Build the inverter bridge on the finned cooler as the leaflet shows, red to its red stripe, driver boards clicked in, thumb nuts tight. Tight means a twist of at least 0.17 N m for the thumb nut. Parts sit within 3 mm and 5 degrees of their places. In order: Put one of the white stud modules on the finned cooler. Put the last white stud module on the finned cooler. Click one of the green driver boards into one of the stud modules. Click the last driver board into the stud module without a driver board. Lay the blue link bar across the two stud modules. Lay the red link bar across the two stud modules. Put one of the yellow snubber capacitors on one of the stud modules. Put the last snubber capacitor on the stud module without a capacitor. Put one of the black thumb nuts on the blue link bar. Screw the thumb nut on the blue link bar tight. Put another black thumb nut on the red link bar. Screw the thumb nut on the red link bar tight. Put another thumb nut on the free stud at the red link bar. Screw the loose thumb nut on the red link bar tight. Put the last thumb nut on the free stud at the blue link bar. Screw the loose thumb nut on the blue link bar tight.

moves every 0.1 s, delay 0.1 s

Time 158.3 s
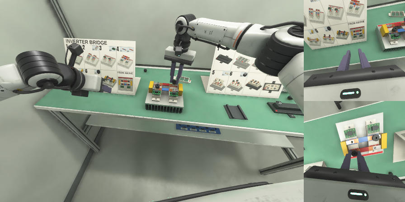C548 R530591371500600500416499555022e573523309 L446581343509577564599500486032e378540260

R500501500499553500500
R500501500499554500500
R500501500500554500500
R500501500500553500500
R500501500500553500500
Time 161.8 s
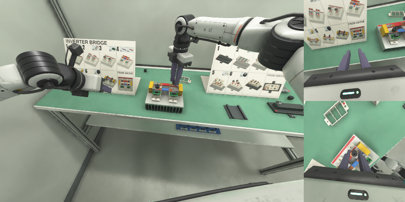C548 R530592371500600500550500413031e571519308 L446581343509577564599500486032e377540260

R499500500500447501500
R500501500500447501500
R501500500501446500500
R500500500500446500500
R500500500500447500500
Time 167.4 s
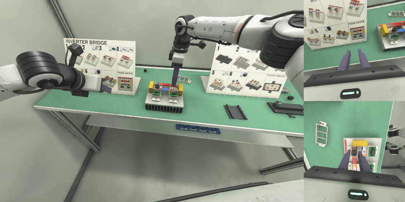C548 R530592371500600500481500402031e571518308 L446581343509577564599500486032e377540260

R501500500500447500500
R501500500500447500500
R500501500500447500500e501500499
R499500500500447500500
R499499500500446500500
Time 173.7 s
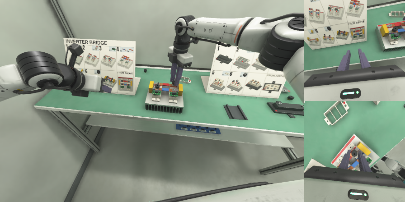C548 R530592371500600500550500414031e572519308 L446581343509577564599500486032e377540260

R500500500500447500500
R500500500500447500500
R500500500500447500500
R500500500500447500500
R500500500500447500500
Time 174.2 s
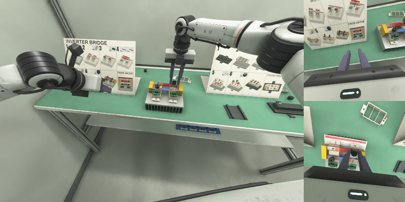C548 R530592371500600500600500498031e572521309 L446581343509577564599500486032e377540260

R500500500500446500500
R500500500500446500500
R500500500500447500500e499498500
R500500500500447500500
R500499501500447500500
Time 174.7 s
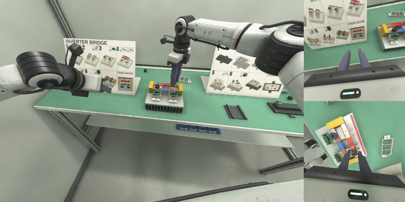C548 R530592370500600500554500584031e572522309 L446581343509577564599500486032e377540260

R500500500500447500500
R500500500500447500500
R500500500500447500500
R500501500500447500500
R500501500500447500500
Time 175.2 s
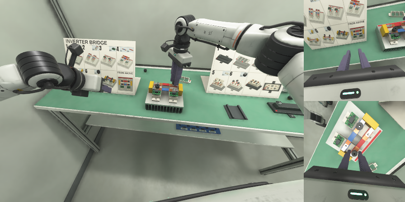C548 R530592371500600500456500590031e573524309 L446581343509577564599500486032e377540260

R500500500500450500482
R500499500500468500500
R500500500500488500500
hold
hold
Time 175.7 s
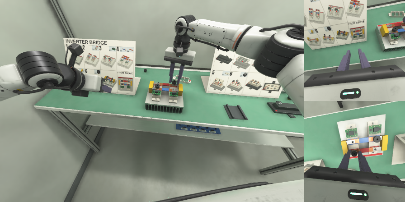C548 R530592371500600500409500540024e573525309 L446581343509577564599500486032e377540260

hold
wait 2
R500500500500523500500
R500500500500545500500
R500500500500552500500
R500500500500553500500e498494500
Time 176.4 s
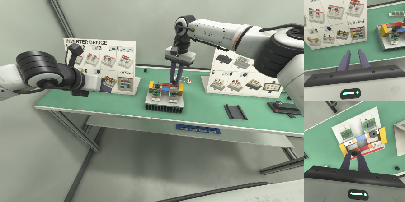C548 R530592371500600500427500569023e573524309 L446581343509577564599500486032e377540260

R500500500500554500500
R501500500500554500500
R501500500500554500500
R500500500500553500500
R500500500500553500500
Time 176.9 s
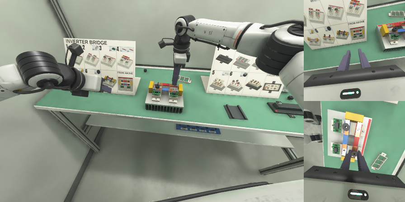C548 R530592371500600500521500598023e573523309 L446581343509577564599500486032e378540260

R500500500500554500500
R500500500500554500500
R500500500500553500500
R500500500500553500500
R500500500500553500500
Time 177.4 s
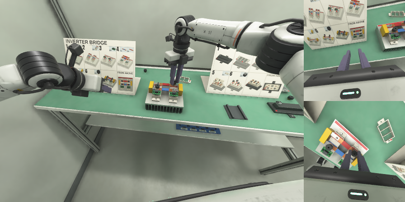C548 R530592371500600500595500532023e572522309 L446581343509577564599500486032e377540260

R500500500500554500500e500495498
R500500500500554500500
R500500500500553500500
R500500500500553500500
R500500500500554500500
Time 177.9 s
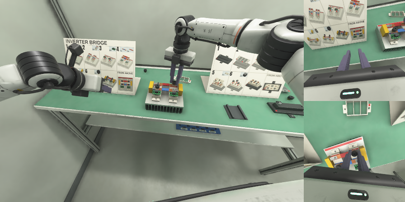C548 R530592371500600500577500436023e572520308 L446581343509577564599500486032e378540260

R500500500500554500500
R500500500500553500500
R499500500500553500500
R499500500500553500500e497493499
R500500500500550500514
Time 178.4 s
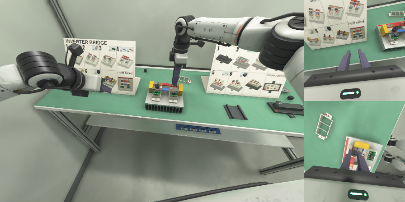C548 R530592371500600500485500401023e571519308 L446581343509577564599500486032e377540260

R500500500500531500508
hold
R500500500500501500500
hold
hold
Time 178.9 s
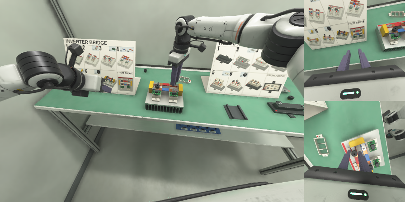C548 R530592371500600500441500419031e571517308 L446581343509577564599500486032e377540260

R500500500500496500500
R500500500500477500500
R500500500500457500500
R500500500500449500500
R500501500500447500500
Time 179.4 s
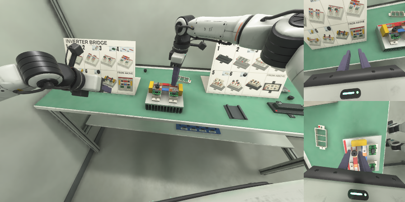C548 R530592371500600500472500404031e571518308 L446581343509577564599500486032e377540260

R500500500501447500500
R500500500501447500500
R501500500500447500500
R500500500500447500500
R500500501500446500500
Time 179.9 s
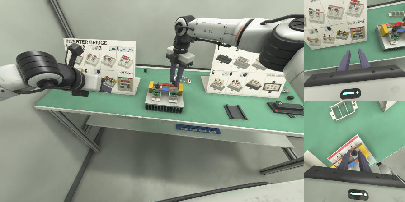C548 R530592371500600500567500426031e572520308 L446581343509577564599500486032e377540260

R499500500500446500500
R500500500500447500500
R500500500500447500500
R500500500500447500500
R500500500500447500500e501500499
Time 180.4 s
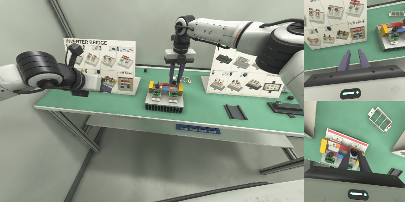C548 R530592371500600500598500519031e572522309 L446581343509577564599500486032e377540260

R500500500500447500500
R500499500500447500500
R500500500500446500500
R500500500500446500500
R500500500500447500500
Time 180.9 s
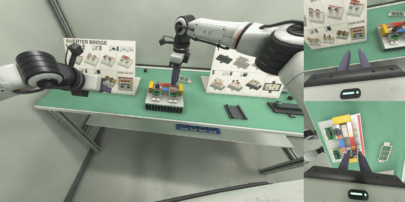C548 R530592371500600500535500594031e573523309 L446581343509577564599500486032e377540260

R500500500500447500500
R500500500500447500500
R500500500500447500500
R500500500500447500500
R500500500500450500481e500500500
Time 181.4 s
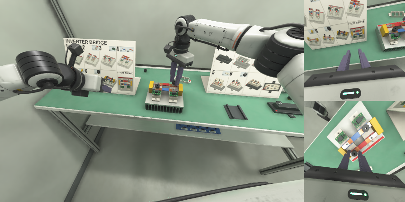C548 R530592371500600500438500579031e573524309 L446581343509577564599500486032e377540260

R501500500500468500500
R500500500500488500500
hold
hold
hold
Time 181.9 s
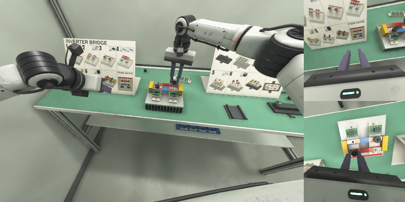C548 R530592371500600500408500540022e573525309 L446581343509577564599500486032e377540260

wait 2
R500500500500521500500
R500500500500542500500
R500500500500549500500
R500500500499550500500
R500500500499550500500
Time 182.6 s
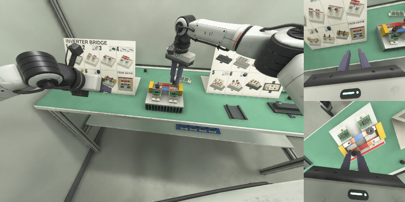C548 R530592371500600500439500579022e573524309 L446581343509577564599500486032e377540260

R500500500500550500500e499495500
R500500500500550500500
R500500500500549500500
R500500500500549500500
R500500500500550500500
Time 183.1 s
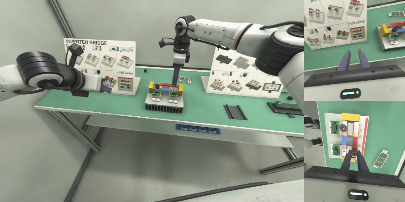C548 R530592371500600500530500596022e573523309 L446582343509577564599500486032e378540260

R500500500500550500500
R500500500500550500500
R500500500500550500500
R500500500500549500500
R500500500500549500500e498494499
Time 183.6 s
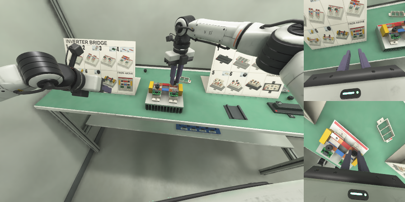C548 R530592371500600500595500531022e573522309 L446582343509577564599500486032e377540260

R500500500500550500500
R500500500500550500500
R500500500500550500500
R500500500500550500500
R500501500500550500500
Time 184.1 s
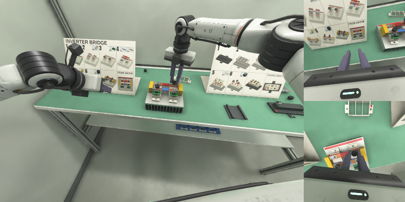C548 R530592371500600500580500440022e572520308 L446581343509577564599500486032e377540260

R500501500500550501500
R500501500500548501500
R500501500500542500500
R500501500500536500500
R500501500500533500500
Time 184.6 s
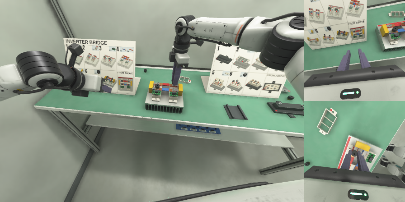C548 R530592371500600500503500400022e572519308 L446581343509577564599500486032e377540260

R500501500500532500500
R500501500500533500500
R500501500500531500500e498495499
R500501500500520500500
hold
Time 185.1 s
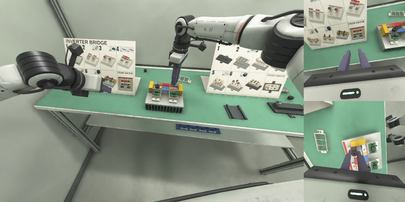C548 R530592371500600501447500415022e571517308 L446581343509577564599500486032e377540260

hold
R500501500499502500515
R500501500499502500510
hold
R500500500
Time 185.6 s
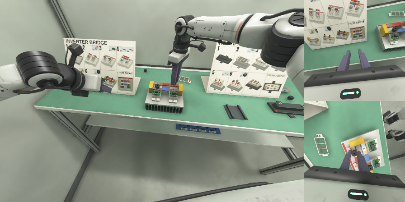C548 R530592371500600500442500419035e571517308 L446581343509577564599500486032e378540260

hold
hold
hold
hold
R500487500
R501474499500498500505
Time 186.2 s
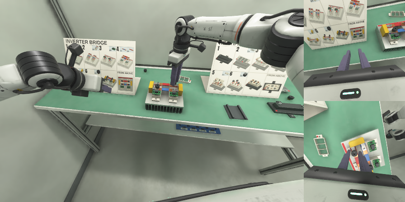C548 R530592371500600500441500419032e570517308 L446581343509577564599500486032e377540260

R507474493501493500500
R513481486500487500504
R517489483500484500500
R517495483500483500500
R517497482499482500503
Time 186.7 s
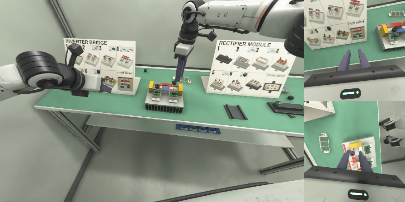C548 R535581366500600501456501410036e579510304 L446581343509577564599500486032e377540260

R517497482499482500505
R517497482500483500500
R517497482499483500507
R517496482499482500500
R517496483500483500500
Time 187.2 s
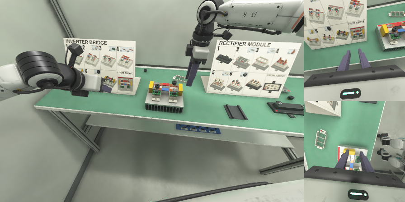C548 R544580356500600500488500401043e593509298 L446581343509577564599500486032e377540260

R514498486500487500500
R510499490499491500500
R505499495499495499500
R501500499499498500505
R500500500500500500500
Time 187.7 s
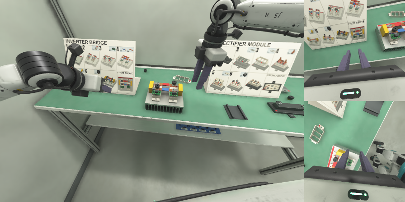C548 R551578349500600500511500401043e602509293 L446581343509577564599500486032e377540260

hold
R500500500
R500501500500500500497
hold
R500500500
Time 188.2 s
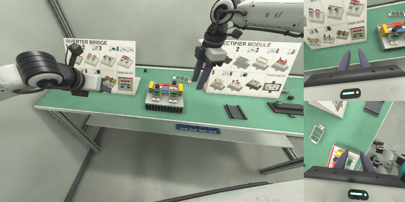C548 R551578349500600500511500401048e602509293 L446581343509577564599500486032e377540260

hold
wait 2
B501500501
B508500505
B520500513
B533501523
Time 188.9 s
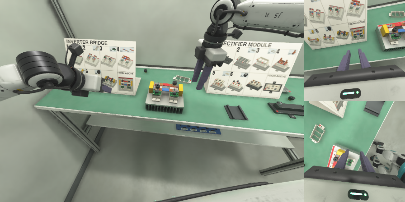C548 R551578349500600501511501401045e601509294 L446581344509576564599500486032e377540261

R498502503 B544501531
R498501502 L498502501 B553502537
B559502541
B561502542
B558502541
